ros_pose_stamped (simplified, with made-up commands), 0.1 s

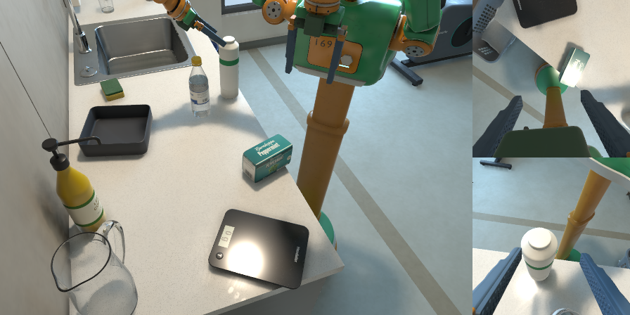R 71 -380 247, -52 50 -69, 68 74 2, 80. L 329 -13 365, 0 0 -100, 0 -100 0, 80. Camera 967 126 762, -62 -31 -72, -44 90 0
right_pose: {position: {x: 0.0706, y: -0.3803, z: 0.2469}, orientation: {x: -0.329, y: -0.859, z: -0.153, w: 0.362}}
right_gripper: {position: 0.0800}
left_pose: {position: {x: 0.3294, y: -0.0129, z: 0.3653}, orientation: {x: 1.000, y: 0.001, z: -0.001, w: 0.000}}
left_gripper: {position: 0.0800}

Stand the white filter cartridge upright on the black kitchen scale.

right_pose: {position: {x: 0.0517, y: -0.3903, z: 0.2415}, orientation: {x: -0.361, y: -0.825, z: -0.181, w: 0.395}}
left_pose: {position: {x: 0.3297, y: -0.0131, z: 0.3653}, orientation: {x: 1.000, y: 0.001, z: 0.000, w: 0.000}}
